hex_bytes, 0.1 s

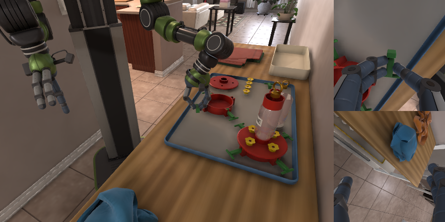R -308 281 447, 32 76 -57, 22 -64 -74, 126, tips 0 -75 146, 12 74 147, -12 74 147. L 99 435 652, 4 100 -3, -100 4 3, 6, tips 0 13 145, 12 -10 146, -12 -10 146. Base. Camera 510, -3 57 82, 100 5 0

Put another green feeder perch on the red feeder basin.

8008008008008008000008008008008008008008008008007D77EC7F28047F166FFFF800800800800800800800800800800800800
